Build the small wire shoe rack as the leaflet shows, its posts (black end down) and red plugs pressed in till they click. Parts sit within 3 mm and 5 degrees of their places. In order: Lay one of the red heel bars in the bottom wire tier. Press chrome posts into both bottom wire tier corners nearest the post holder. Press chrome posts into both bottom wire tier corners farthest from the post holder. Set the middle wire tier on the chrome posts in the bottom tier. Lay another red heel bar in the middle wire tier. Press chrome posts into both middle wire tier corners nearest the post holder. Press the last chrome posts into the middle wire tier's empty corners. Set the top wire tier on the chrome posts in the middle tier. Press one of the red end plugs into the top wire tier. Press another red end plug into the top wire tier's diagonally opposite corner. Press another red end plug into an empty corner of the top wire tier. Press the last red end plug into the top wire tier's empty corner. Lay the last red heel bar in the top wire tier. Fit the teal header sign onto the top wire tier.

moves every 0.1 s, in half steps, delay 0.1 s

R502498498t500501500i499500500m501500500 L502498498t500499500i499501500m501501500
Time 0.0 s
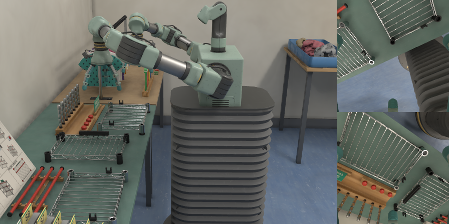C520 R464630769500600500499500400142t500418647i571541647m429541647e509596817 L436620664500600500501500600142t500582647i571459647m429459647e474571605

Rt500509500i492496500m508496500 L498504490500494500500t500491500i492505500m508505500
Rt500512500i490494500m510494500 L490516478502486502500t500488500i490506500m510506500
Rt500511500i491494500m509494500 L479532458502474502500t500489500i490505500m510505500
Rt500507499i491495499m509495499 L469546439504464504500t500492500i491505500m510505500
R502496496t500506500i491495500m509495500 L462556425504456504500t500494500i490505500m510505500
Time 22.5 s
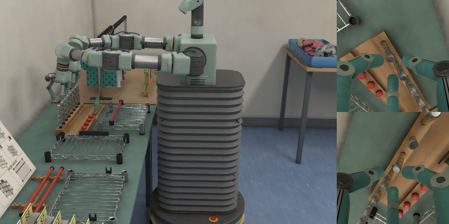C520 R368659788478597501597522496030t500477647i520512647m480512647e446604817 L367659736477597501403477503030t500524647i520488647m481489646e443603702

hold
R506514502498500502500 L504514504500502500500
R506530502 L504530506
R504544502 L504544506498502500500
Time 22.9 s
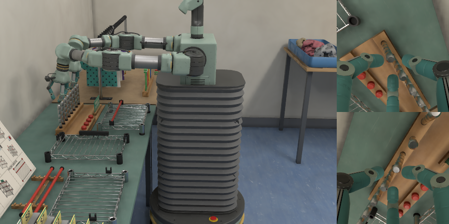C520 R369661788477597501597523496030t500477647i520512647m480512647e446605819 L367661736478597501403478504030t500524647i520488647m481489646e443604702

R504546502 L504544504
R504544500 L504544502
R506542500t500505500i496497500m504497500 L506542500t500495500i497502500m503502500
R506542500t500509500i493496500m507496500 L506540500t500489500i491506500m509505500
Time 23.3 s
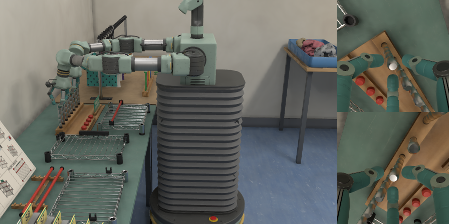C520 R368668788477597501597523496030t500477647i520511647m480511647e446609819 L366668737478597501403478504030t500523647i520488647m481489646e442607703

R506538500t500507497i491495496m509495496 L506538500t500494497i493505497m508504497
R506526500t500503500i497498500m503498500 L504526500t500497500i498501500m502501500
Rt500503499i496498498m504498498 Lt500499500i499501500m501501500
Rt500512495i487492493m513492493 Lt500489496i488506495m511506495
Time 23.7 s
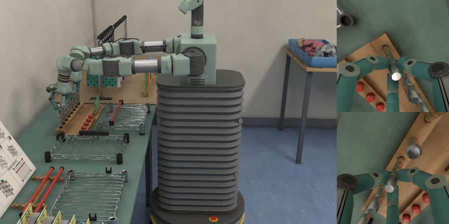C520 R368674788477597501597523496014t500484646i513507646m487507646e446613818 L366674737478597501403478504016t500516647i514492646m487492646e442612703

Rt500520489i477487484m523487484 Lt500481490i477513485m522513485
Rt500521487i474485481m526485481 Lt500478487i474515480m526515480
Rm525486482
Ri476486482 Lt500480488
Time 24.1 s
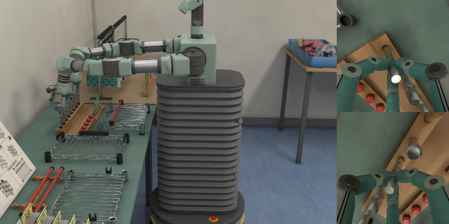C520 R369674788477597501597523496010t500487645i511506645m489507645e446613818 L366675737478597501403478504010t500513645i511493645m489494645e442612703

Rt500520488 Li475515482m525514482
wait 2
R504480502 L506478500
R504462502 L506460500
R504438502 L506438500
R508426502 L508428500
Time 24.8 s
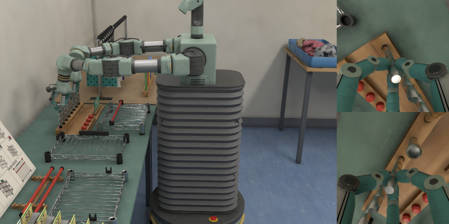C520 R368671788477597501597523496010t500487645i511506645m489507645e446610819 L366671737478597501403478504010t500513645i511493645m489494645e442609703

R526420510500500500500 L520424500
R546422520500500498500 L540430500e502468466
R576434534 L566446504500500498500
R598448544500500496500e522480620 L588464506
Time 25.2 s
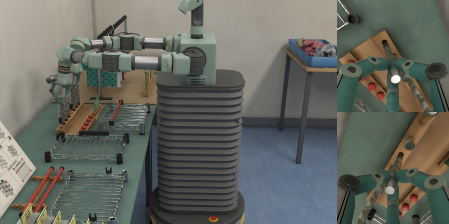C520 R371661789477597501597523496009t500487645i511506645m489507645e447605824 L368661737477597501403477504010t500513645i512493645m489494645e443603700

R614458550 L604476506500500496500
R620460552498500496500 L612480508
R622462554500500496500 L616482508502500496500
R622462554500500494500 L616482508502500494500
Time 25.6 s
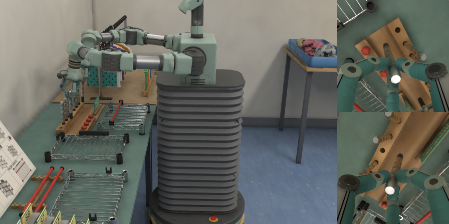C520 R387653797478598501598522496009t500487645i511506645m489507645e451601845 L383656738478598500402478504010t500513645i511493645m489494645e445600686

R622462554500500494500 L614482506
R622464554500500494500 L612482506500500494500
R614478552500500494500 L606482506
R604498546500500494500 L598484506500500496500
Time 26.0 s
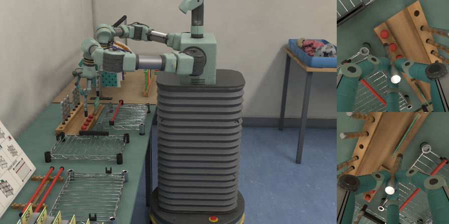C520 R407647806480598501598520496009t500487645i511506645m489507645e460597862 L402654739480598501402480504009t500513645i511493645m489494645e448598677

R574522532 L580486506500500496500i476516481m525513482
R542536516500500496500 L560490504
R516532506m524485482 L536494502
hold
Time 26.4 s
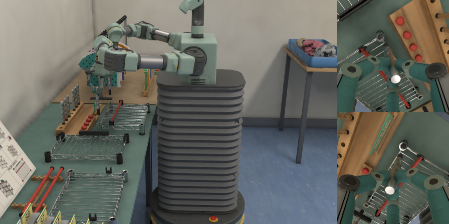C520 R420649812482598501598518496009t500487645i511506645m489507645e466598872 L416652740482598501402482504009t500513645i512493645m489494645e450596673

R502504500500500498500
hold
R504498498
hold
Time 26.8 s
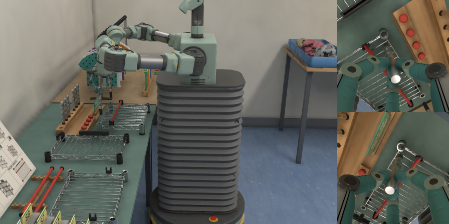C520 R421652812484599501599516496009t500487645i511506645m489506645e466600872 L418652740483598501402483504009t500513645i512493645m489494645e450596673

hold
hold
R498498498
L500498498
R498498498
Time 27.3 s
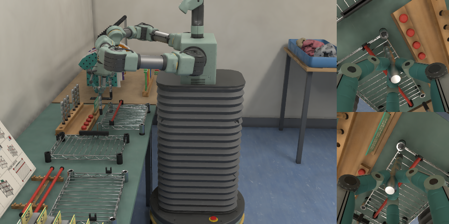C520 R420652812484599501599516496009t500487645i511506645m489506645e466600872 L418652740483599501402483504009t500513645i512493645m489494645e450596673

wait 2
L502496500
hold
R502502500 L502500498
R500516508500500502500 L500516490500500502500
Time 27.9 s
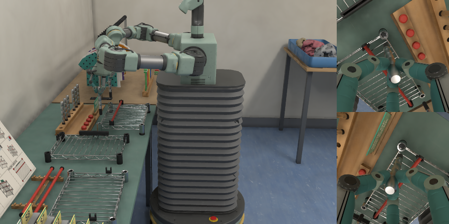C520 R420652812484599501599516496009t500487645i511506645m489506645e466600872 L417652740483599501402483504009t500513645i512493645m489494645e450596673

R498530516 L496532482
R498540524498500502500 L494542476500500504500e504538482
R498542522498498502500 L494544478e504542482
R500538516 L496536484
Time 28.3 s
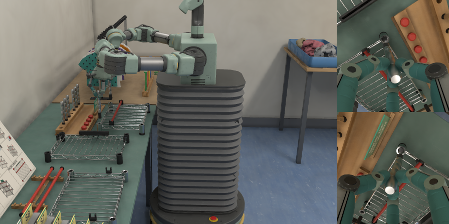C520 R419657815483599500598517496009t500487645i511506645m489506645e467603873 L417657738482598501402482504009t500513645i512493645m489494645e450599671

R500528508 L500530492500500502500
R502524502500500502500 L500524496
R502520498 L502520498
R502512498
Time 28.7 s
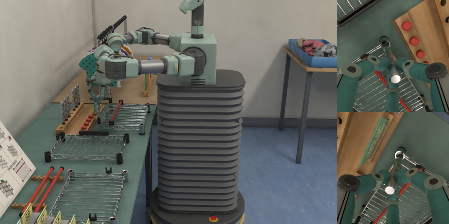C520 R419662816482598499598518496009t500487645i511506645m489506645e468607875 L416663736481598501402481504009t500513645i512493645m489494645e451604670

L502504500
hold
hold
hold
R502500500t500526482i470482474m530481474 L502500500t500474482i469519472m531517474
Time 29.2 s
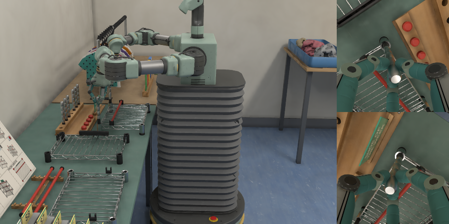C520 R419664816482598499598518496009t500487645i511506645m489506645e468608875 L416664736481598501402481504009t500513645i512493645m489494645e451605670

R502510500t500533474i463478461m538477461 L502510500t500467474i462523459m538521461
R502522500i462477460m538477460 L502522500i461523459
R502530500t500533474 L502530498t500467474m538522461
R502532498 L502532498
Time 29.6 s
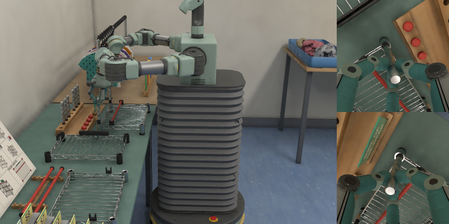C520 R419667816482598500598518496008t500488644i511506644m489506644e468610875 L416667736481598501402481504009t500512645i511493645m490494645e450607670

R502528498 L502528498
R504532500 L502530498
R502532500 L500532498
Li461522460m538522460
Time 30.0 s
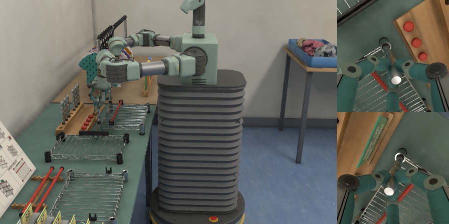C520 R419667816480598499598520496008t500487644i511505644m489506644e468611875 L416668737479598501402479504008t500512645i511494644m490494644e450608670

L502530498
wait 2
R502526500t500523485i472484478m528484478 L502524498t500476485i472516478m528515478
R502520500t500506497i492496496m508496496 L502520498t500494497i492504496m508504496
R502516500t500499500i500501500m499501500 L502516498t500501500i500499500m500499500
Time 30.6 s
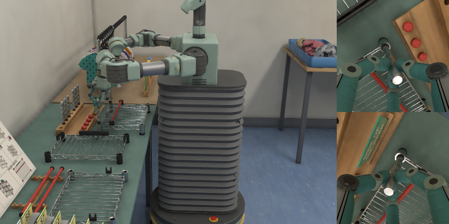C520 R419668816480598499598520496008t500487644i511505643m490505643e468611875 L416668737479598502402479504008t500513645i511494644m490495644e450609670

R502514500t500499500i501502501m498502501 L502514498t500502499i501499500m498499500
Rt500498499i502502500m497502500 Lt500502499i502498500m497498500
Rt500497500i502501500m498501500 L502498498t500504500i503498501m496497501
Rt500498500m498501500 Lt500505502i505497502m494496502
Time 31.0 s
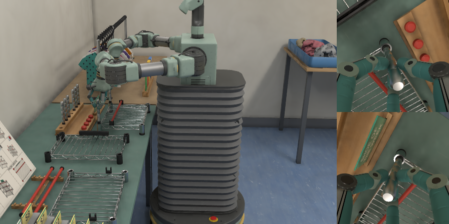C520 R419670816482598499598518496016t500483644i514507644m487507644e468612875 L415670737481598501402481504016t500516644i514492644m486493644e450609670

L504494498t500505502i505497502m494496502
Rt500498501i502502501m497502501
Rt500497502i504503502m496503502
R500490498t500496501i504503502m496503502 L502490500t500501500
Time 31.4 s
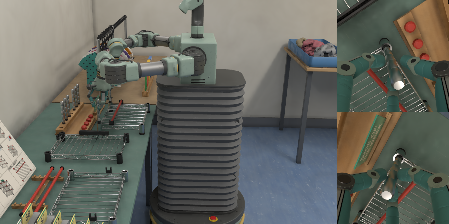C520 R419670816482598499598518496020t500481645i515508645m484508645e469612875 L416670736480598501402480504028t500522646i519490646m481489646e450609670

R502476498t500497501 L502478500t500501500
R502460498i502501501m498501501 L502460500
R502446500 L502446500
R502430500t500499500i501501500 L502430500
